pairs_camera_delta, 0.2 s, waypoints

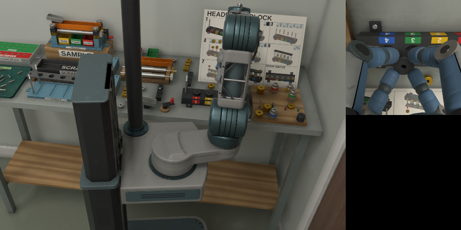R 213 -123 1465, -2 76 65, -63 -52 58, 25, tips 0 -21 157, 22 0 157, 0 23 157, -22 0 157. Base. Camera 963, 3 -76 -65

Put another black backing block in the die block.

position x=-17 y=+12 z=+34 rotation rx=+0.1 ry=+0.3 rz=+0.9 grip=-14 thumb thumb_x=+0 thumb_y=+10 thumb_z=-4 index index_x=-14 index_y=+0 index_z=-7 middle middle_x=+0 middle_y=-15 middle_z=-7 ring ring_x=+14 ring_y=+0 ring_z=-7 | base forward=+0 left=+0 turn_left=+0.0
